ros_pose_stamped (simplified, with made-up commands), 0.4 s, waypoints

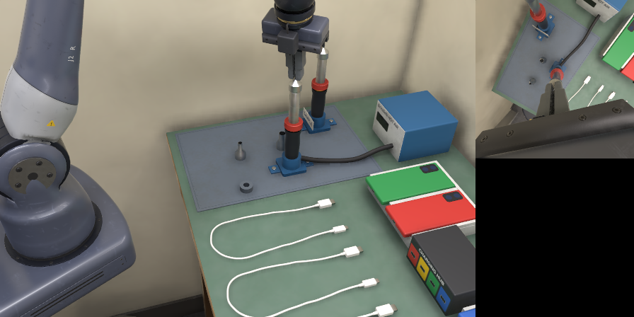R 560 -80 245, 16 7 -98, 40 -92 0, 4. Base. Camera -59 -662 760, 47 59 -66, 77 -64 -2
pose: {position: {x: 0.5600, y: -0.0800, z: 0.2450}, orientation: {x: -0.975, y: -0.204, z: -0.086, w: 0.017}}
gripper: {position: 0.0036}
base: {forward: 0.0000, left: 0.0000, turn_left: 0.000}

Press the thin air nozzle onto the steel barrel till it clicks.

pose: {position: {x: 0.5600, y: -0.0805, z: 0.2345}, orientation: {x: -0.975, y: -0.204, z: -0.086, w: 0.016}}
gripper: {position: 0.0000}
base: {forward: -0.0001, left: -0.0001, turn_left: 0.000}
